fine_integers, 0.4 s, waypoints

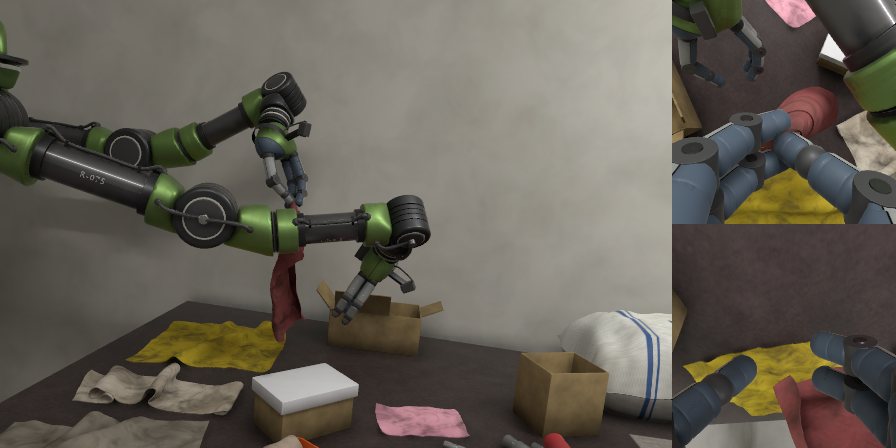R 693 -396 121, -34 34 -88, -70 -71 0, 32, tips 0 -25 145, 12 24 147, -12 24 146. L 586 -338 331, 16 -42 -89, -93 -36 0, 0, tips 0 1 144, 12 -5 148, -12 -1 146. Camera 80 -1264 444, 55 83 -14, 84 -54 8
69310,-39623,12077,-26589,10886,6712,3224,0,-2525,14533,1151,2419,14714,-1152,2399,14630,58587,-33790,33052,23246,-15956,5534,0,0,126,14388,1152,-471,14801,-1151,-57,14634

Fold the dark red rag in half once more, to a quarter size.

65692,-35394,10697,-25289,10195,6051,3245,0,-2557,14564,1152,2406,14719,-1152,2411,14624,58591,-33806,33066,23245,-15959,5543,0,0,-1867,13203,1151,1618,13615,-1152,1716,13623
